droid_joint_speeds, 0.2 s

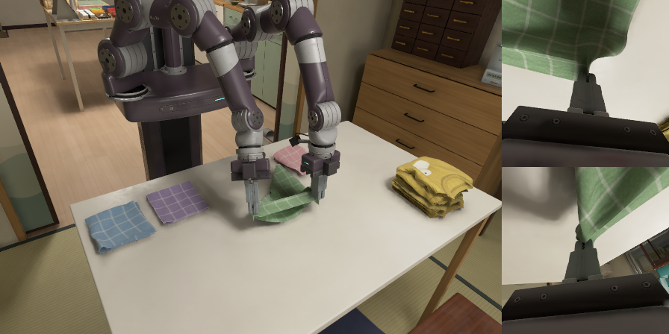R joints -29 33 43 77 101 -25 -39, 528 -37 859, 49 -19 -85, 59 79 16, 2. L joints -4 58 -1 89 -1 27 5, 555 156 850, 12 0 -99, 0 100 0, 2. Torso joints 713. Base. Camera 1063 -414 1420, -69 47 -56, 54 84 4

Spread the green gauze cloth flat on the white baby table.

[-0.05, -0.28, -0.40, 0.54, 0.50, -0.11, -0.59, 1.00, -0.03, -0.63, 0.06, 0.56, -0.15, -0.10, 0.47, 1.00, 0.000, 0.000, 0.000, 0.00]
